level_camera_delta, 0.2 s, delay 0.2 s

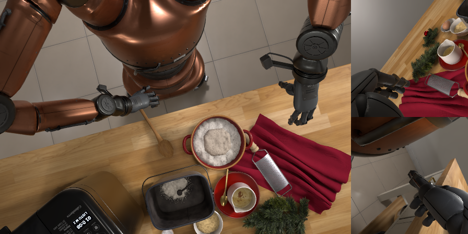R -117 979 95, 7 99 -14, 92 -1 40, 0, tips 54 81 67, 20 68 88, 4 71 93, -11 66 89. L 278 677 69, 0 100 0, -26 0 96, 81, tips 13 10 103, 18 -89 104, 3 -89 105, -11 -90 102. Camera 1866, 0 100 5, 100 0 0

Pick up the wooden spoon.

R495518498498473502500t500499501i500500500m500500500r500501501 L500500500
